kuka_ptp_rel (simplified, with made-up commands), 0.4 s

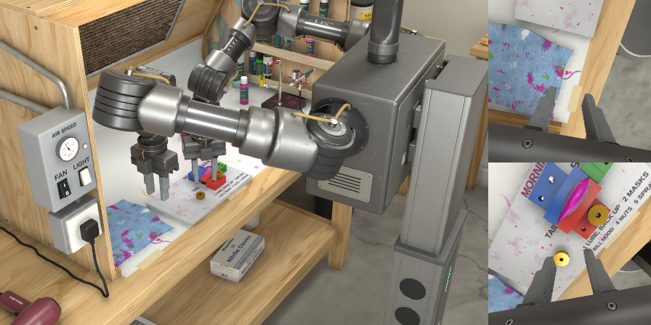R joints 103 -10 -123 86 -55 15 55, 491 35 73, 0 0 -100, -73 -68 0, 38. L joints 110 32 -117 112 -69 9 71, 493 241 145, 0 0 -100, -99 10 0, 35. Torso joints 722. Base. Camera -316 1232 1025, 42 -73 -53, -87 -49 -1

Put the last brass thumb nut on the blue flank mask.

R: PTP_REL {A1 -1.09, A2 -2.56, A3 1.00, A4 -4.25, A5 -1.71, A6 1.38, A7 -32.59}
R: GRIP(41.4)
L: PTP_REL {A1 0.05, A2 0.07, A3 0.02, A4 0.12, A5 -0.01, A6 -0.01, A7 0.05}
